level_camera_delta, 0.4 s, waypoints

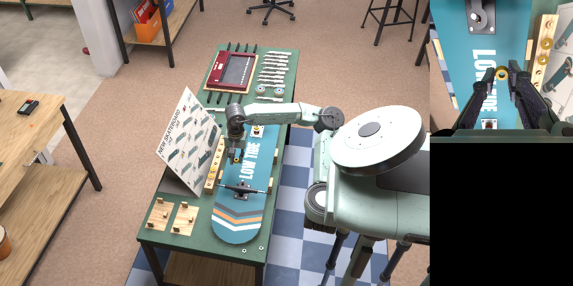R 9 1193 1042, 0 100 1, -97 -1 24, 22. Base. Camera 1346, -5 72 69, 100 7 0

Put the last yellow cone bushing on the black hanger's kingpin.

R525500426498500500490 B500500500
